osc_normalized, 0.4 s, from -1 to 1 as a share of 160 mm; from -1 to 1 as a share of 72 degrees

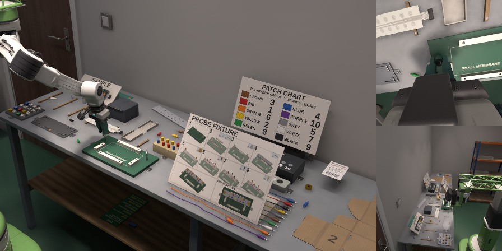R 518 -366 76, 20 0 -98, 1 -100 0, 18. Base. Camera -664 -1680 1079, 71 50 -49, 59 -81 3

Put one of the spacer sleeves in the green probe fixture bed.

[0.000, -0.001, -0.140, 0.000, 0.000, 0.000, 0.80, 0.000, 0.000, 0.000]
